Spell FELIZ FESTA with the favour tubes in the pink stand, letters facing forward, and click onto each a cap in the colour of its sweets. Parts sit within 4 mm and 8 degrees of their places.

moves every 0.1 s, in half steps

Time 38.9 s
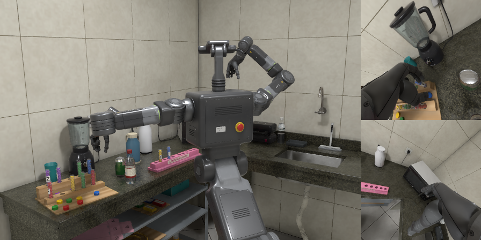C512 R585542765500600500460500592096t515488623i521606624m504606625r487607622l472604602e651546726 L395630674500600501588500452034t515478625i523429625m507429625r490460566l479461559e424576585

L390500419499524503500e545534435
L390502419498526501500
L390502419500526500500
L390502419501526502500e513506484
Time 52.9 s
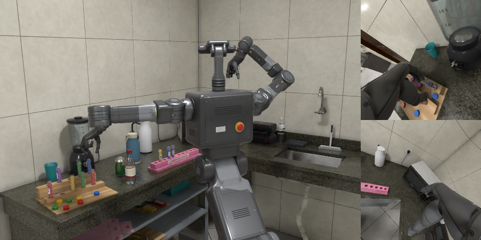C512 R585542765500600500460500592096t515488623i521606624m504606625r487607622l472604602e651546726 L383631671501600500598499518033t515477625i524429626m507429625r490460566l478461560e418570599

L414512435501484502500
L438514452501488502500
L460516471498492501500
L481510486
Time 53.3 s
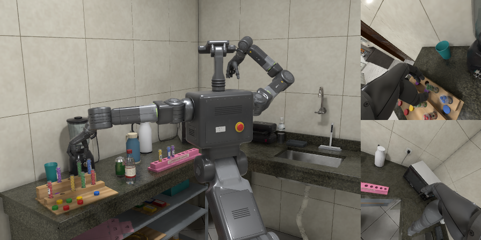C512 R585542765500600500460500592096t515488623i521606624m504606625r487607622l472604602e651546726 L371634662501600500597499526033t515477625i524429626m507429625r490460566l478461560e419571594

hold
L501498502501500502500
hold
hold
hold
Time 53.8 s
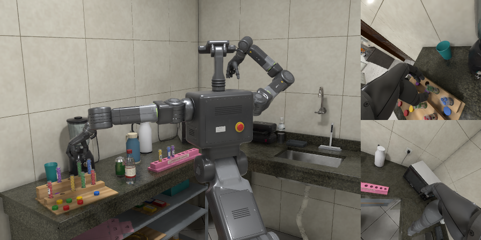C512 R585542765500600500460500592096t515488623i521606624m504606625r487607622l472604602e651546726 L371635662500600500597500526033t515477625i524429626m507429625r490460566l478461560e419571594

hold
L503498503
L504500505
hold
L501498502
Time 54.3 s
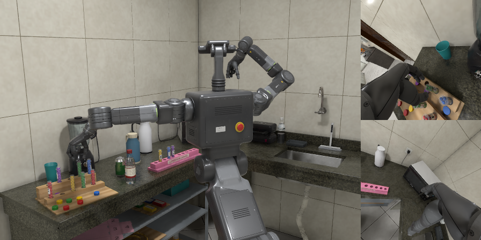C512 R585542765500600500460500592096t515488623i521606624m504606625r487607622l472604602e651546726 L371635662500600500597500526033t515477625i524429626m507429625r490460566l478461560e419571594

hold
hold
L501500502500494500500
L501502502500488500500
L501506502500482500500
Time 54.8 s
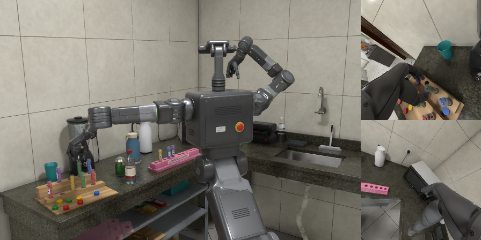C512 R585542765500600500460500592096t515488623i521606624m504606625r487607622l472604602e651546726 L371635662500600500595500531033t515477625i524429626m507429625r490460566l478461560e419571595

L499510503500482500500
L499526503500488500500
L501544502
L503550501
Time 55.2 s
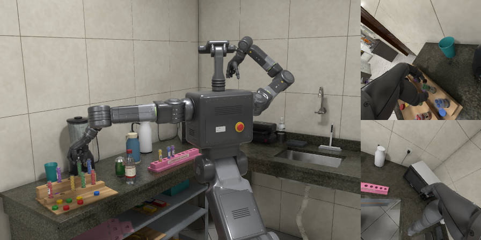C512 R585542765500600500460500592096t515488623i521606624m504606625r487607622l472604602e651546726 L371642663500600500593500538033t515477625i524429626m507429625r490460566l478461560e418571599

L502544499
L500526500
hold
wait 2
Lt500494500i500506500m500505500
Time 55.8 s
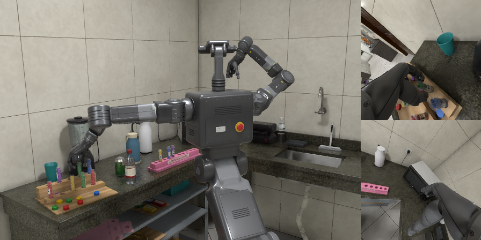C512 R585542765500600500460500592096t515488623i521606624m504606625r487607622l472604602e651546726 L371647662500600500593500537033t515477625i524429626m507429625r490460566l478461560e417571601

hold
Li500506500m500505500
Lt500495500i500506500m500505500
Lt500496500i500506500m500505500
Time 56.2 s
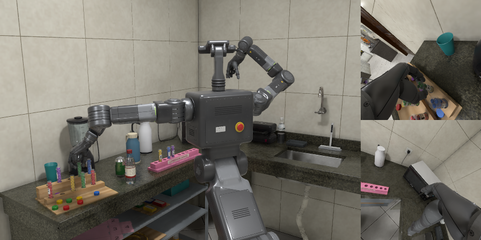C512 R585542765500600500460500592096t515488623i521606624m504606625r487607622l472604602e651546726 L371647662500600500593500537020t515471625i524436626m507435625r490460566l478461560e417571601

Lt500496500i500506500m500505500
Lt499500500i500502500m500505500
Li500501499m500505500
Lt500494498i499504498m499501499
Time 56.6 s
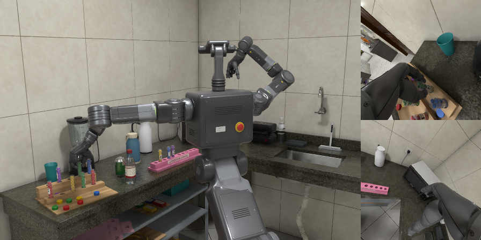C512 R585542765500600500460500592096t515488623i521606624m504606625r487607622l472604602e651546726 L371646662500600500593500537016t515471625i524440626m507440626r490460566l478461560e417571601

Lt501488496i499506498m499502498r500500498l501499498
Lt501487497r500500497
L503498501i499506499l501500497
L503488501t502490498i499507498m500504499r500500497l501500497
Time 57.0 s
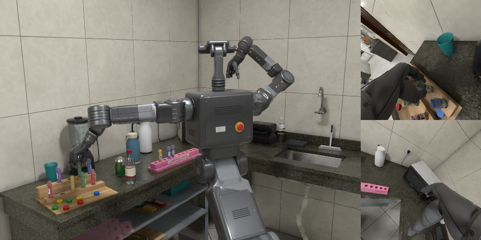C512 R585542765500600500460500592096t515488623i521606624m504606625r487607622l472604602e651546726 L371646662500600500593500537014t515468624i524440626m506439625r490460563l479461557e417571601

L503472501r500500497
L500450500i498508497m500504498l500500498
L503434501r500499497l500500498
L509416505500502500500t502489497l500500498
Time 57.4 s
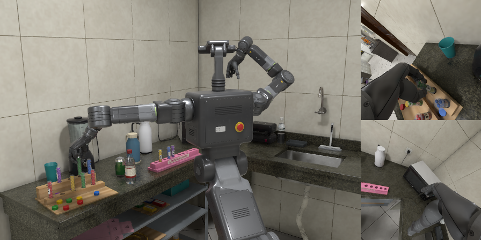C512 R585542765500600500460500592096t515488623i521606624m504606625r487607622l472604602e651546726 L371638662500600500593500537013t515469625i524441626m506440625r490460560l479461554e418571598

L517396515500508500500r500499497l500499498
L536388531500518500500t502487496i499508498m500504499l500499498
L557392546498528501500t502486496r500499498
L576410560498536501500i498509497l500499499
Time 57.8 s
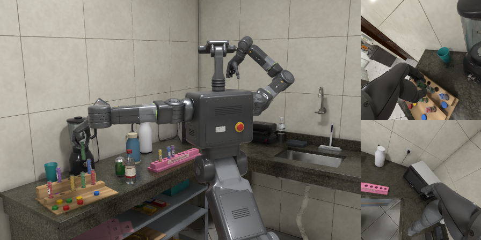C512 R585542765500600500460500592096t515488623i521606624m504606625r487607622l472604602e651546726 L376620667500600501596500530013t515468624i524440626m506439625r490459557l478460552e418570597

L590430574500542500500t502487496m500505498r500499499l500499499
Re500502500 L597452582499548498500r500499499e490478534
L603468586499552498500
L606480587500552500500
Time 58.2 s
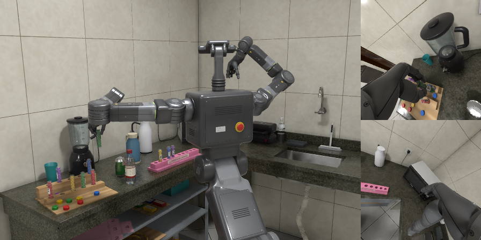C512 R585542765500600500460500592096t515488623i521606624m504606625r487607622l472604602e651546727 L397606683500600500600500495013t515468624i524440626m506440625r490458556l478459551e416566603

L608494586500552500500
L609498588500552500500
L606500587501552497500e495470569
L607502589501552497500
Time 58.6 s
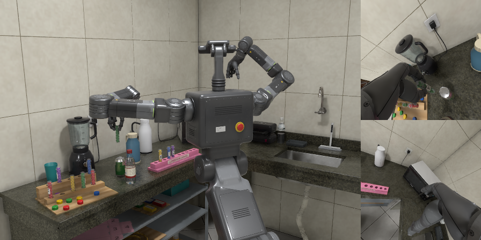C512 R585542765500600500460500592096t515488623i521606624m504606625r487607622l472604602e650546727 L416606699499600500593501464013t515468624i524440626m506440625r490458556l478459551e415561616

L606502587502552499500
L608504586500552500500
L608504586500554500500
L606506587501554497500e513484587
